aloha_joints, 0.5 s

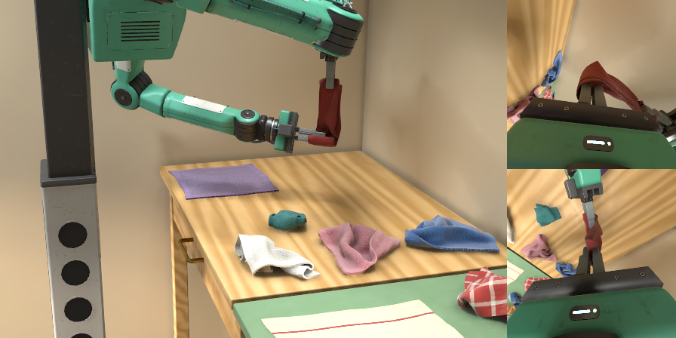R joints 71 2 -80 77 69 -96 -79, 578 102 470, -1 -2 -100, 47 88 -2, 6. L joints -1 26 -37 98 91 10 43, 559 112 320, 88 -46 -11, 26 29 92, 4. Torso joints 886. Base. Camera -136 -1748 846, 25 92 -30, 97 -26 0
[-0.020, 0.461, -0.645, 1.702, 1.583, 0.176, 0.752, 0.03, 1.235, 0.033, -1.392, 1.349, 1.209, -1.669, -1.384, 0.05, 0.886, 0.000, 0.000, 0.000]

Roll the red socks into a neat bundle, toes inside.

[-0.019, 0.461, -0.646, 1.700, 1.565, 0.175, 1.111, 0.02, 1.227, 0.030, -1.397, 1.331, 1.202, -1.657, -1.398, 0.04, 0.886, 0.000, 0.000, 0.000]
